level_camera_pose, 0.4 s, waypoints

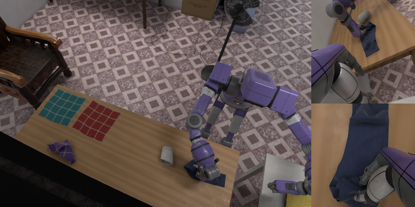R 278 1351 332, -49 65 59, 41 76 -50, 6, tips 14 27 126, 23 47 125, 7 50 126, -10 43 56. L 675 1212 193, 0 100 -1, 98 0 -17, 24, tips 15 -19 124, 15 -74 125, 7 -43 74, -10 -40 66. Base. Camera 2184, 1 86 52, 100 -1 0
R569838333451565559541576450006t500500500i500500500m500500500r500500500 L669803298500600499598500483024t500500500i500500500m500500500r500500500 B500500500

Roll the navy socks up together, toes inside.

R570837332451565559541576450027t501499499i501523501m499520500r500497510
